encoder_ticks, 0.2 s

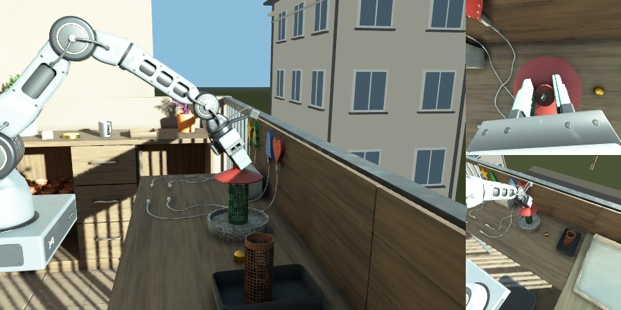R joints -10 31 93 1 23 -1, 647 103 207, 55 10 -83, 18 -98 0, 31. Torso joints 482. Camera 474 -942 456, 14 97 -22, 99 -14 1
1936,2396,3104,2054,2304,2040,31,482

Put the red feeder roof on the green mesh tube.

1935,2397,3103,2053,2305,2041,52,482
